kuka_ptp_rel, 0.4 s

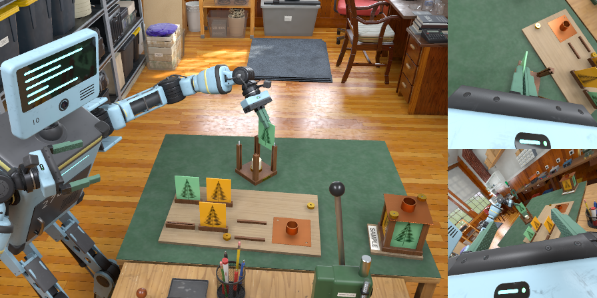R joints 96 50 -14 134 -88 60 42, 405 -139 415, 48 87 -7, 81 -47 -35, 110. L joints 133 70 -85 63 -73 71 -31, 624 563 209, 61 -27 -75, -40 -91 0, 2. Torso joints 371. Base. Camera 1130 -783 1028, -39 75 -54, 89 45 -2

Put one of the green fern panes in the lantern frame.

R: PTP_REL {A1 -0.03, A2 0.03, A3 0.05, A4 0.02, A5 0.04, A6 -0.01, A7 -0.01}
L: PTP_REL {A1 -6.01, A2 2.27, A3 -0.39, A4 3.28, A5 1.41, A6 -6.22, A7 -1.22}
L: GRIP(0.0)
